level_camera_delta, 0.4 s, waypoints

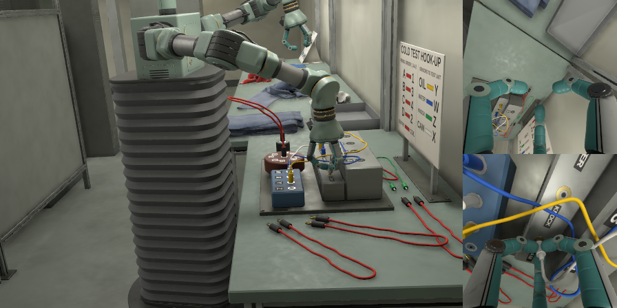R 248 474 1320, 7 100 -1, 98 -8 -17, 8, tips 0 -11 132, 11 4 132, -12 6 131. L 274 190 1991, 26 97 -1, 52 -13 84, 44, tips 0 30 133, 26 -15 132, -26 -15 133. Base. Camera 561, -2 29 96, 100 8 0

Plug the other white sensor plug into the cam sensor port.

R498515501500500500499t500517486i475488476m523487479 L500500500t500501500i500500500m500500500 B500500500
